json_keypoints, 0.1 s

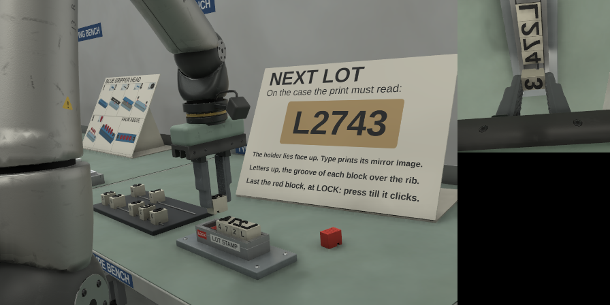R 383 197 937, 0 0 -100, -100 1 0, 27. Camera -65 -405 1150, 61 77 -19, 76 -64 -10
{"arm": {"points": [382.4, 197.0, 1056.6, 406.0, 197.2, 936.7, 359.2, 197.5, 936.6]}}

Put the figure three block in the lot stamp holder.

{"arm": {"points": [381.8, 197.9, 1051.6, 392.7, 198.1, 931.7, 371.3, 198.2, 931.6]}}
